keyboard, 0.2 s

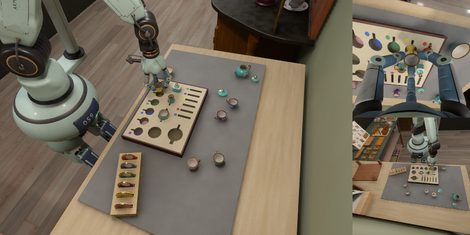R -125 591 611, -1 100 1, 66 0 75, 30, tips 0 -23 146, 21 12 146, -19 11 146. Base. Camera 682, -7 80 60, 100 8 0

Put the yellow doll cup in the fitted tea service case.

> a1 f7 x15
